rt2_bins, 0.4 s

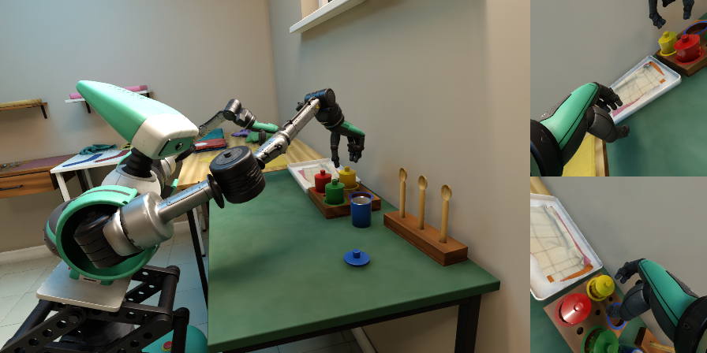R 754 33 909, 0 1 -100, 91 41 0, 56, tips 15 12 124, 24 83 125, 6 81 125, -10 40 66, -21 39 59. L 587 284 902, 18 -1 -98, -98 5 -18, 41, tips 14 -19 124, 21 -75 125, 4 -75 126, -13 -75 122, -28 -77 109. Base. Camera 397 -838 1189, 12 94 -31, 98 -16 -11

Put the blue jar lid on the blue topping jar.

0 104 78 128 129 129 105 133 128 129 128 128 124 128 128 125 127 129 128 128 128 128 128 128 128 128 128 128 128 146 128 128 128 128 128 128 128 128 128 128 128 128 128 128 128 128 128 128
